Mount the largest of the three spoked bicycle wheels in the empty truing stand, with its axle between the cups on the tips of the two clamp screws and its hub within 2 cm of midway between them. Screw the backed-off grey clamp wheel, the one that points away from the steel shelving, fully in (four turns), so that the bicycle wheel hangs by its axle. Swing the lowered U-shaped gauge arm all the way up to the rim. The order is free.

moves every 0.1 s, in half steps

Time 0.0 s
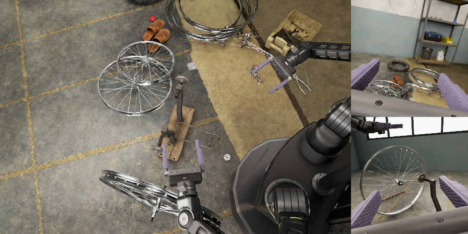C566 R582799420420507441441483579110e696755415 L490756334488507599599506512110e561716222

hold
R500498500 L500494497500500503500
R499494501499502496500 L500486494
R498490504500506492500 L501472489500500508500
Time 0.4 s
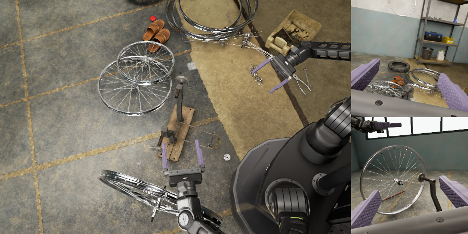C566 R582799421419509442441485580110e696754415 L490754333487507599599508512110e562715222

R497486506501510486500 L502456485498498515500
R495478507499514482500 L503446476498498521500
R495472513500516476500 L501442469497498524500
R494470514500518473500 L498450462496498528500
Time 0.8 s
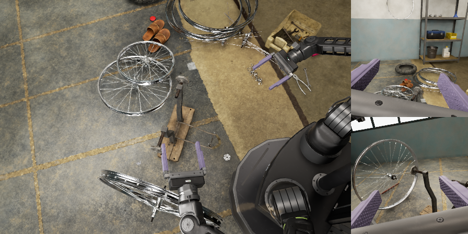C566 R581794423416522451449494586110e696741411 L490742328484508598596525513110e571713221

R494468514500518473500 L494468457496498531500
R495468513500520473500 L490492453497500532500
R495468513500520473500 L484514447497498532500
R494470514500518473500 L484526444497498532500
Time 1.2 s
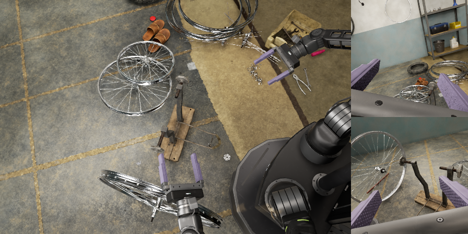C566 R579787426416540464462503592110e692722402 L488742317481506598587548513110e575717218

R492470512498518474500 L483534443496498534500e504540472
R484472512498520474500 L480536442496498534500
R473474509500520473494 L483536443496498534500
R456476505500518473500 L483538443494498532500
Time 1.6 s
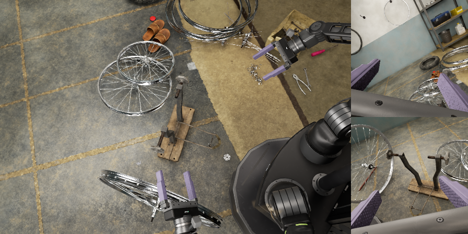C566 R575781428422557476477510597110e681704392 L484750304478504598571570513110e576726212

R442480501500516476489 L481538444494498532500
R428484498498516477500 L480536442494496535500
R415486496498518477485 L483536443494496535500
R411486494501516477500 L481536444494498532500
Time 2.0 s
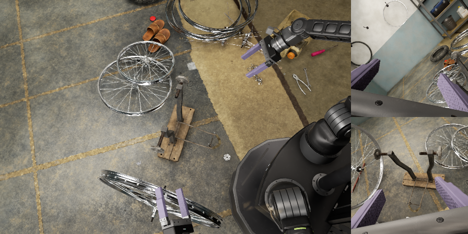C566 R558778428431571484492515599094e662694387 L480758291475502597550586511110e577736207

R414486494501516477497 L481536444494498532500
R424488496501514480500 L483536445496498534500
R438490497499512484500 L484536447496498534486
R458492498499510490500 L485542457494498532500
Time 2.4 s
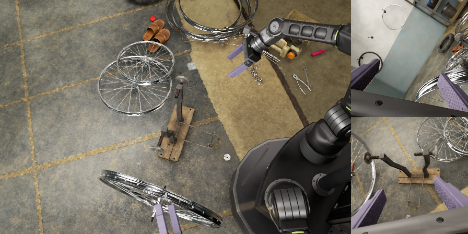C566 R542775427441580490504515599091e641689381 L475767279473499596526596508110e576747204

R472496499500506494500e458498481 L486550470494498532464
R486498499 L488556487496498531500
R496498501 L489564502497496530460e485548498
R503498503500502500500 L492562512497498527460e477528502
